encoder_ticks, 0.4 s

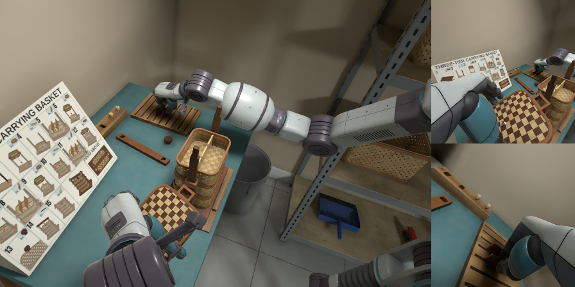R joints 39 21 -11 81 -5 -63 17, 835 -415 51, 11 -31 -94, 97 -19 18, 0, tips 21 47 154, 25 69 156, 9 54 93. L joints 64 64 -58 113 87 -47 24, 621 175 254, -18 -46 -87, -91 42 -3, 119, tips 23 21 149, 30 -123 154, 7 -117 155. Torso joints 542. Base. Camera 487 456 795, 10 -71 -69, -95 -28 15
2497,2292,1928,2970,1997,1328,2241,0,21,47,154,25,69,156,9,54,93,2774,2771,1393,3336,3035,1514,2324,119,23,21,149,30,-123,154,7,-117,155,542,0,0,2048

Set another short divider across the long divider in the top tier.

2497,2293,1928,2974,1998,1323,2240,0,22,57,150,25,59,152,9,53,89,2774,2771,1393,3336,3036,1513,2324,106,21,17,150,30,-123,154,7,-107,155,542,0,0,2048
